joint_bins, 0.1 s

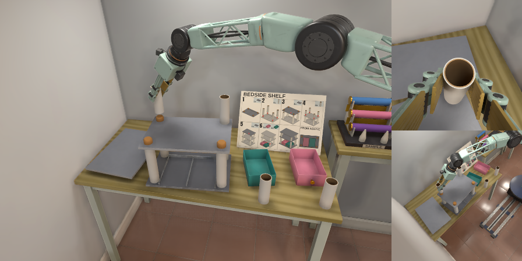R joints 25 73 28 0 43 0, 1210 -562 361, 54 -26 -80, -43 -90 0, 43. Torso joints 218. Base. Camera 755 493 876, 22 -82 -54, -97 -23 -5

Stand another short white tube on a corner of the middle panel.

128 128 129 128 127 128 61 128 128 128 128
